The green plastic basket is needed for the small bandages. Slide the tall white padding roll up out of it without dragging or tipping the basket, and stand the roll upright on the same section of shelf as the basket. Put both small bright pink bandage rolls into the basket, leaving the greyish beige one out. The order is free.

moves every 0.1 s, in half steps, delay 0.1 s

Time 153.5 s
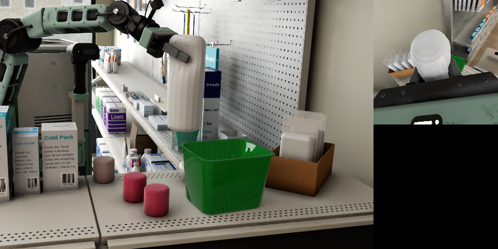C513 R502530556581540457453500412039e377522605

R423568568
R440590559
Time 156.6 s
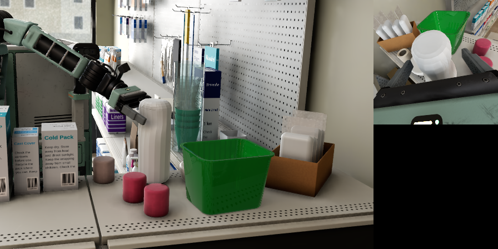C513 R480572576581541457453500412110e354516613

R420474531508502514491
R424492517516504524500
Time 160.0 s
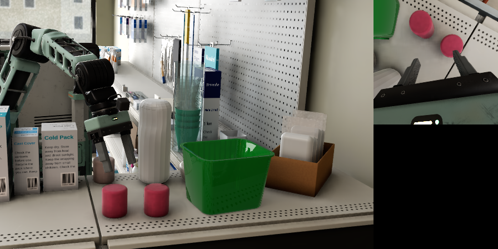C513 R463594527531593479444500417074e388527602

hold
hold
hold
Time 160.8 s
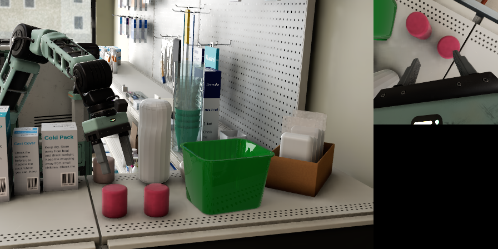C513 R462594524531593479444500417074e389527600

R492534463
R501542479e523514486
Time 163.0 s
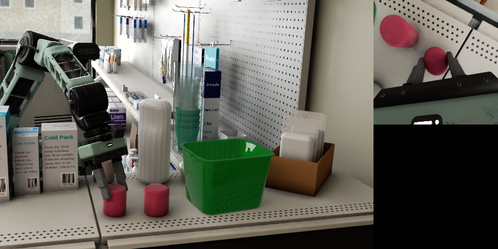C513 R462607515531593479444500417047e395532594

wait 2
R498486503
R501470506498498499500
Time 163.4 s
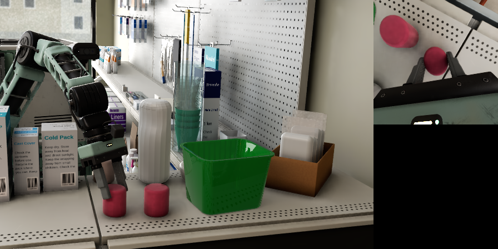C513 R462607515531593479444500417047e395532594

R511442509497494493500
R526420516496486488500
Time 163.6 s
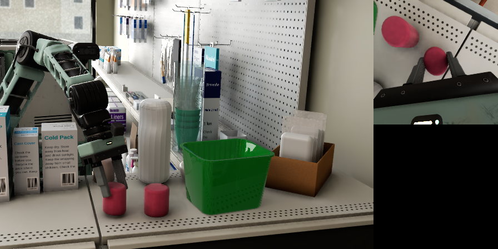C513 R462605515531593479444500417047e394531594

R542400523494478482500
R554392531492472479500
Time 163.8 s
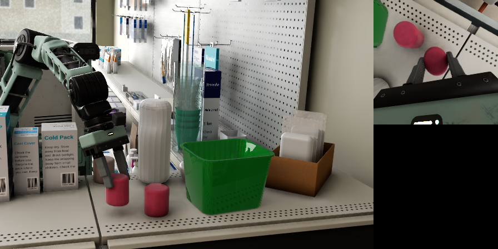C513 R464598516535591479447501415047e392530595

R562394536491468476500
R568400535490466475500
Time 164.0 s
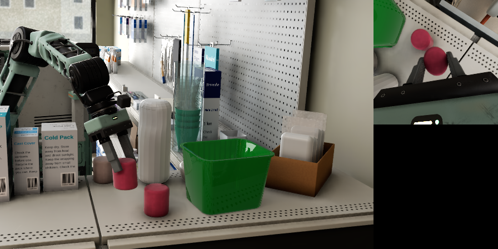C513 R469588518542588480455502411047e389528595

R572412532490466475500
R579422532490468475500e511508490
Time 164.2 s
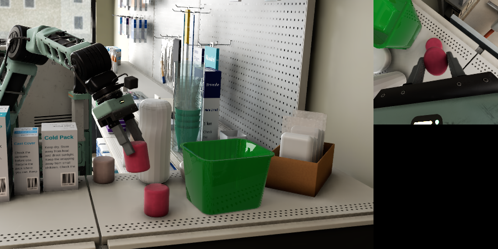C513 R475579521551584483465502406047e388528595

R585436529491468473500
R595448528491468473500
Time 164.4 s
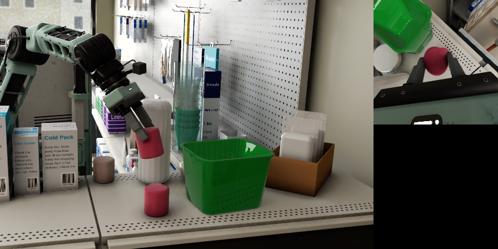C513 R482571524560579486476501403047e388528594

R604462526491468473500
R609474525490468475500
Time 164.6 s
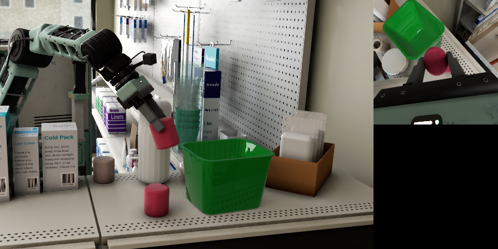C513 R489567526566575490484501401047e391530592

R616490522491468476500
R618500521491468476500
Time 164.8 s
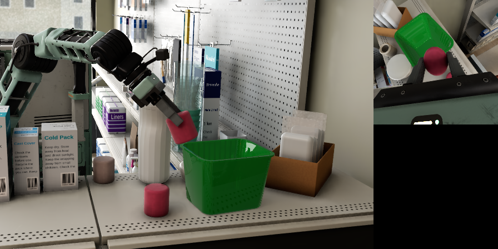C513 R502563529574567496497498400047e395534588

R615508519491470476500
R603510516493474477500
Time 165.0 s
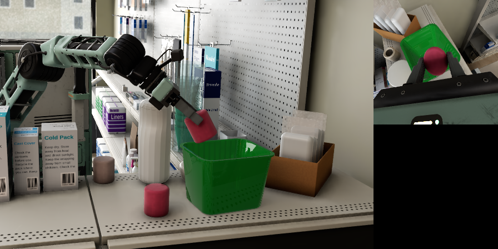C513 R513563531578562502507495400047e401540583

R575508511494482482500
R550504507497488489500
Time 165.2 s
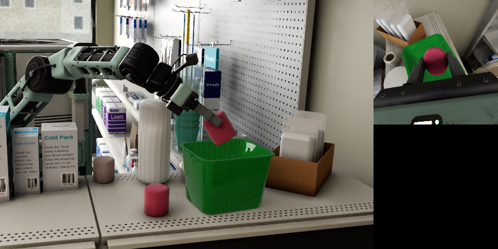C513 R523564532582556508516492402047e408548578

R524498507
R507498504499498497500
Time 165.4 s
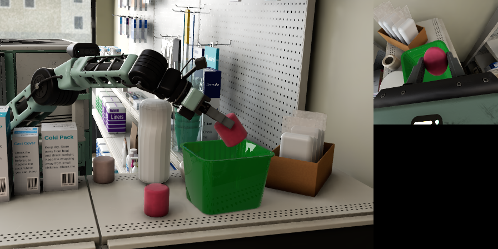C513 R529565533584553511520490403047e412555574

hold
R498498503
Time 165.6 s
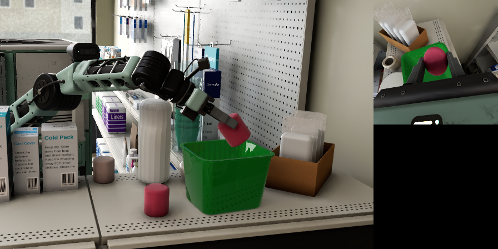C513 R530565533584552512521489403047e413557573

hold
R500504504
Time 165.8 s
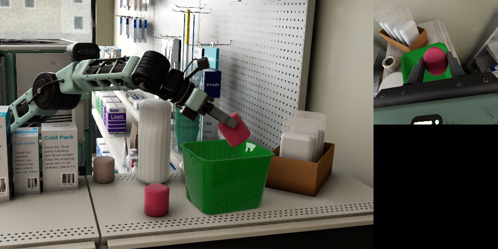C513 R530565533585552512521489403047e413556574

R500514504499500502500
R503532507499500506500
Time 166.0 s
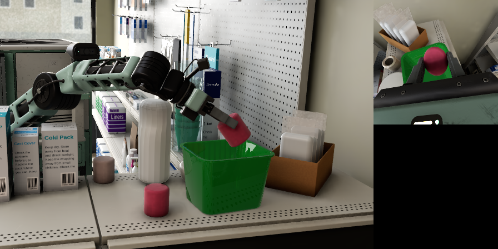C513 R530566533585552512520489403047e413556574

R505552510498500511500
R509570512497502512500
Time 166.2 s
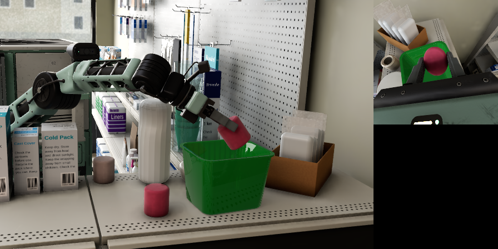C513 R530568533584553512521489403047e413556574

R506576513496502514500e516506519
R504574512496502514500e519510519
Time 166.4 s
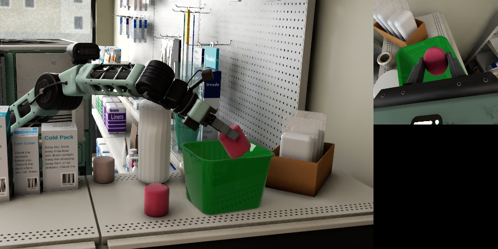C513 R531575534582557511521489403047e414557575

R503572514497502517500e521514515
R502570513497502517500e519516512
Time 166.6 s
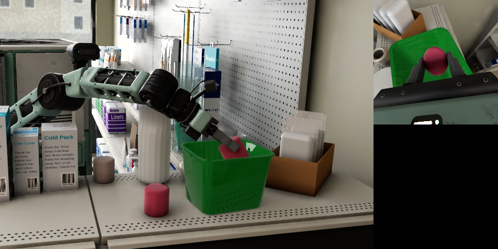C513 R532582535579561510521489403047e416558577

R501568514497502517500e520516513
R500562512498502515500
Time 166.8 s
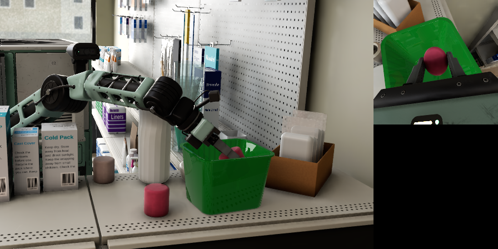C513 R532589536576565509521489403047e417559578

R501544510498502511500
R499526506499500506520
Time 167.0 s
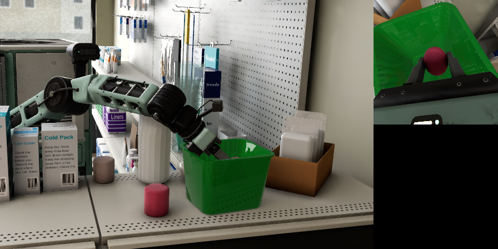C513 R533595537572569508521490403047e419561580

R498512503
R498502503
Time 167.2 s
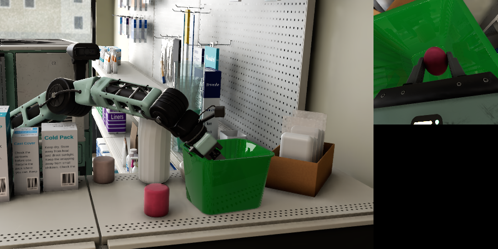C513 R533599537570571507521490403047e420562580

hold
hold
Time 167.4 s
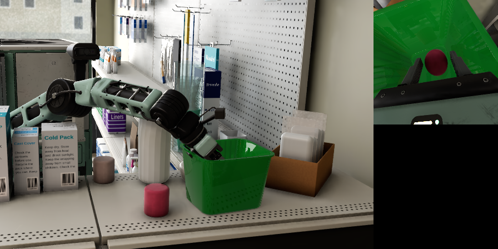C513 R533599537570571508521490403067e420562580

hold
hold
